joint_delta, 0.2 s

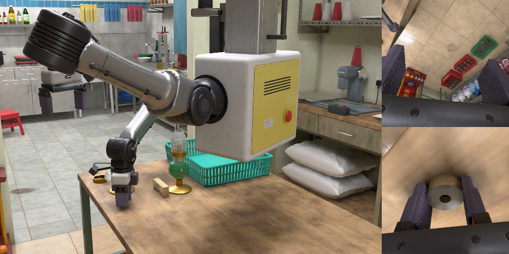R joints 84 -17 -115 86 -95 66 -110, 339 195 837, 0 0 -100, 58 -81 0, 39. L joints -3 115 16 126 117 -85 40, 349 384 1171, 0 0 -100, 0 100 0, 94. Torso joints 337. Base. Camera -612 1037 1400, 60 -76 -25, -78 -62 0

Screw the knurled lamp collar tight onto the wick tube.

R526507522521517516489490 L476513494503511514540500 B500500500
